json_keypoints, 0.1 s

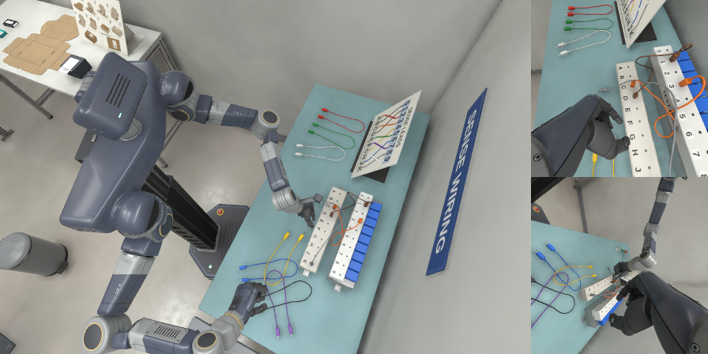R 401 -372 307, 56 10 -82, -17 99 0, 14, tips 15 26 124, 15 68 125, 6 43 74, -10 40 66, -22 39 59. L 540 -71 118, 34 -50 -80, -11 -86 49, 15, tips 15 -26 124, 15 -68 125, 6 -44 74, -10 -40 66, -22 -39 59. Base. Camera 522 -411 1222, -15 42 -89, 99 11 -12
{"right": {"points": [333.4, -383.8, 405.2, 404.1, -388.5, 306.9, 398.2, -354.7, 307.0], "thumb": [15.1, 26.3, 124.3], "index": [15.5, 67.9, 125.3], "middle": [6.1, 43.3, 74.2], "ring": [-9.6, 40.5, 66.0], "little": [-21.6, 39.2, 59.5]}, "left": {"points": [498.3, -11.2, 213.5, 537.5, -85.9, 126.4, 541.5, -55.9, 109.4], "thumb": [15.1, -26.0, 123.9], "index": [14.9, -67.9, 125.3], "middle": [6.4, -43.7, 73.8], "ring": [-9.6, -40.3, 66.2], "little": [-21.7, -38.9, 59.1]}, "base": [0.0, 0.0, 0.000]}

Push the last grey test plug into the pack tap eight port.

{"right": {"points": [333.5, -383.5, 405.3, 404.0, -388.3, 306.9, 398.2, -354.7, 307.0], "thumb": [15.3, 25.9, 124.2], "index": [15.4, 67.6, 125.1], "middle": [6.1, 43.2, 74.2], "ring": [-9.7, 40.4, 65.7], "little": [-21.1, 39.3, 59.1]}, "left": {"points": [495.7, -4.3, 210.2, 541.3, -77.8, 125.3, 541.5, -49.1, 107.3], "thumb": [15.0, -26.1, 123.9], "index": [14.7, -67.9, 125.2], "middle": [6.2, -43.1, 73.1], "ring": [-9.6, -40.4, 65.7], "little": [-21.5, -39.0, 58.9]}}
